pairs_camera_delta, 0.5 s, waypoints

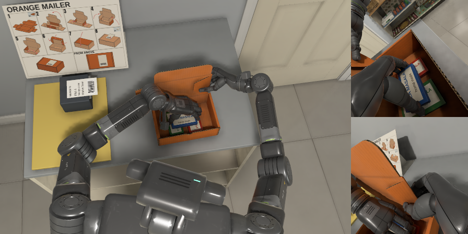R 93 -110 1274, -83 48 28, -36 -85 38, 4, tips 15 37 123, 21 56 125, 4 56 124, -13 60 121, -27 55 110. L 32 11 1335, 0 43 90, -98 18 -8, 96, tips 16 11 123, 20 -104 125, 5 -103 125, -12 -102 121, -28 -100 105. Base. Camera 2048, 2 -42 -91

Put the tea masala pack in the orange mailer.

R: position x=+2 y=+1 z=+1 rotation rx=+0.0 ry=+0.0 rz=+0.0 grip=+7 thumb thumb_x=+0 thumb_y=-4 thumb_z=+0 index index_x=+1 index_y=+4 index_z=+0 middle middle_x=+0 middle_y=+4 middle_z=+1 ring ring_x=+0 ring_y=+3 ring_z=+0 little little_x=+0 little_y=+4 little_z=+0 | L: position x=-2 y=+2 z=+4 rotation rx=-0.5 ry=-0.5 rz=+0.2 thumb thumb_x=+0 thumb_y=+3 thumb_z=-1 index index_x=+0 index_y=-3 index_z=-1 middle middle_x=+0 middle_y=-4 middle_z=+0 ring ring_x=+0 ring_y=-4 ring_z=+0 little little_x=+0 little_y=-4 little_z=-2 | base forward=+0 left=+0 turn_left=+0.0
